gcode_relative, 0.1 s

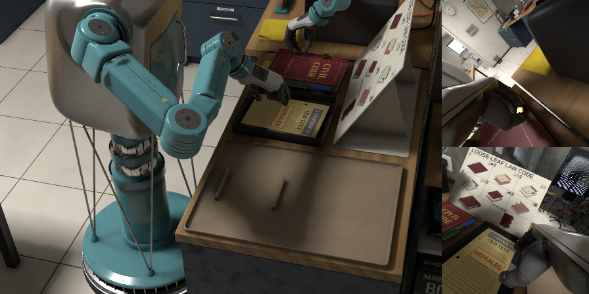R 436 -21 103, 2 33 -94, 100 -6 0, 37, tips 15 11 124, 15 82 126, 6 43 74. L 436 328 48, 0 0 -100, 98 -20 0, 10, tips 16 -35 124, 23 -61 125, 6 -59 125. Base. Camera 806 -1446 1143, -27 73 -63, 95 30 -5

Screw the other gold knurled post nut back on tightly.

T1 G91 G1 X0.0 Y0.0 Z0.0 A0.0 B0.0 C0.0 S36.5
T2 G91 G1 X0.0 Y-0.2 Z0.6 A-0.1 B0.1 C11.6 S13.2
T2 M100 (thumb) -0.1 1.5 0.0
T2 M100 (index) -0.3 -1.5 0.0
T2 M100 (middle) 0.0 -1.5 -0.2
